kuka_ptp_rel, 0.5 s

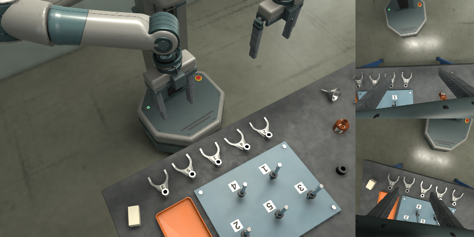R joints 126 55 -122 120 -78 77 -123, 533 -316 282, 9 0 -100, -2 100 0, 82. L joints 104 24 -91 110 -76 90 -93, 520 46 301, 0 0 -100, 0 100 0, 128. Torso joints 785. Camera 940 -532 979, -46 24 -86, 56 83 -7

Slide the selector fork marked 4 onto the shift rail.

R: PTP_REL {A1 -8.55, A2 -12.70, A3 0.17, A4 -5.92, A5 -8.30, A6 -8.93, A7 8.69}
R: GRIP(64.1)
L: PTP_REL {A1 0.08, A2 -0.02, A3 0.04, A4 0.02, A5 0.07, A6 0.04, A7 0.05}
